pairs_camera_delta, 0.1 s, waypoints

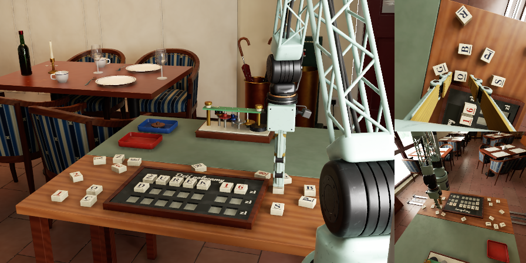R 255 135 1523, 2 94 34, -18 33 -92, 56. Base. Camera 690, -2 -94 -33

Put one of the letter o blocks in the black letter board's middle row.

position x=+0 y=+22 z=+6 rotation rx=-0.1 ry=+0.5 rz=+0.1 | base forward=+1 left=+0 turn_left=+0.0
